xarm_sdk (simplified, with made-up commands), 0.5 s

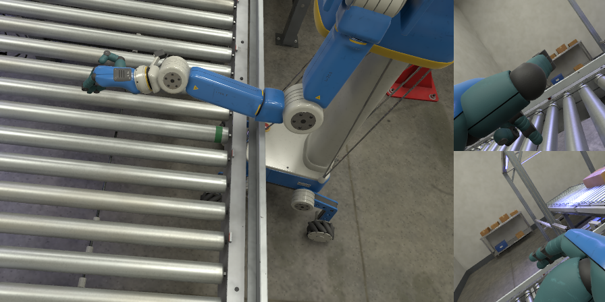R 494 20 439, 44 86 -24, 89 -45 2, 96, tips 15 -12 123, 21 106 124, 4 106 125. L 628 354 109, 58 6 -81, -75 -36 -56, 0, tips 63 -57 51, 17 -50 125, 6 -43 75. Camera 295 949 942, -3 -53 -85, -97 -20 16
right.set_servo_cartesian([494.3, 20.5, 439.3, 175.8, -76.0, 67.3])
right.set_gripper_position(850)
right.move_thumb(15.0, -12.0, 123.1)
right.move_index(21.2, 105.6, 124.3)
right.move_middle(4.0, 106.3, 125.3)
left.set_servo_cartesian([627.8, 354.2, 108.7, -145.6, -9.1, -70.6])
left.set_gripper_position(0)
left.move_thumb(63.1, -57.0, 51.1)
left.move_index(17.0, -50.1, 124.8)
left.move_middle(6.0, -43.4, 74.6)

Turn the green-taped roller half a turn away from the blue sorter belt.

right.set_servo_cartesian([494.4, 20.2, 439.4, 175.6, -76.1, 67.5])
left.set_servo_cartesian([684.1, 326.4, 69.1, -146.1, -5.9, -71.3])
left.move_thumb(63.2, -56.6, 51.6)
left.move_index(17.0, -50.3, 124.8)
left.move_middle(6.0, -43.3, 74.5)
